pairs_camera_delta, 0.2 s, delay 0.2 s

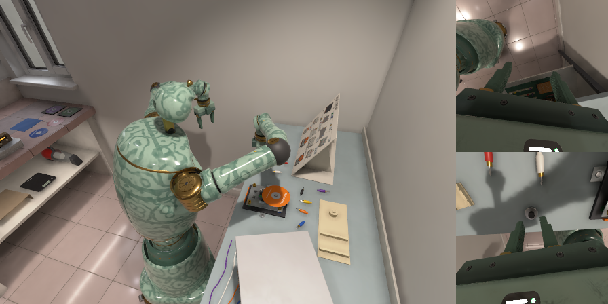R 166 30 1209, 5 78 62, -14 62 -77, 30. L -120 -161 1358, 6 77 64, 75 -46 48, 72. Base. Camera 857, -5 -77 -63

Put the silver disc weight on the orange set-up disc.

R: position x=+1 y=+8 z=+7 rotation rx=+0.1 ry=-2.6 rz=-2.6 | L: position x=+0 y=+0 z=+0 | base forward=+0 left=+0 turn_left=+0.0
